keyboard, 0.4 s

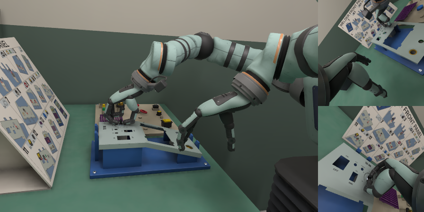R -85 234 569, 1 100 -1, -100 1 -1, 4, tips 14 27 90, 15 50 91, 5 37 57. L 104 197 408, -4 100 0, 100 4 6, 81, tips 13 10 103, 17 -88 105, 3 -88 105. Base. Camera 294, 2 29 96, 100 -7 0

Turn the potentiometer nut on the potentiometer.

R> d2 r1 e30 x4 thumb 1 3 -1 index 0 -2 -1 middle 0 0 -3 L> s1
